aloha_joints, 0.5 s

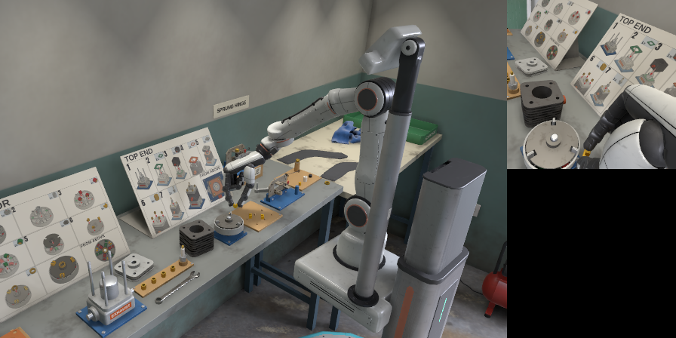R joints -1 0 128 -109 -54 121, 481 177 100, -20 27 -94, 75 66 3, 1, tips 22 50 176, 23 82 178, 9 62 91, -14 59 81, -31 59 73. Torso joints 462. Base. Camera -522 1084 875, 64 -63 -43, -68 -73 5
[-0.012, -0.007, 2.238, -1.896, -0.946, 2.108, 0.01, 0.022, 0.050, 0.176, 0.023, 0.082, 0.178, 0.009, 0.062, 0.091, -0.014, 0.059, 0.081, -0.031, 0.059, 0.073, 0.462, 0.000, 0.000, 0.000]

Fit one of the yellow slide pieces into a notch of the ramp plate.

[-0.084, -0.038, 2.280, -1.864, -0.860, 2.115, 0.00, 0.022, 0.060, 0.173, 0.025, 0.073, 0.175, 0.009, 0.063, 0.090, -0.015, 0.061, 0.080, -0.031, 0.059, 0.072, 0.462, 0.000, 0.000, 0.000]
